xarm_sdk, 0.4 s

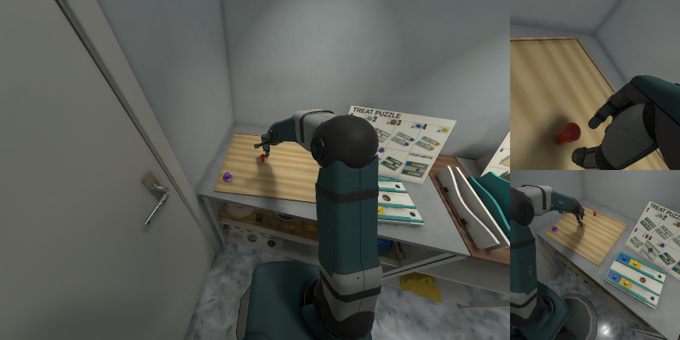R 639 215 86, 0 0 -100, 95 33 0, 17, tips 15 24 125, 15 70 126, 7 43 74. Base. Camera 17 184 678, 64 9 -76, 14 -99 0
arm.set_servo_cartesian([639.4, 214.5, 85.9, 179.8, 0.1, 109.0])
arm.set_gripper_position(154)
arm.move_thumb(15.2, 24.0, 124.8)
arm.move_index(15.5, 69.7, 125.6)
arm.move_middle(6.6, 43.2, 73.9)
base.move(0.0, 0.0, 0.0)

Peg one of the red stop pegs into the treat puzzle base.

arm.set_servo_cartesian([649.3, 229.0, 50.6, 179.8, 0.1, 109.8])
arm.set_gripper_position(219)
arm.move_thumb(15.2, 19.0, 124.8)
arm.move_index(15.5, 74.7, 125.7)
arm.move_middle(6.6, 43.3, 73.8)
base.move(0.1, 0.0, 0.0)
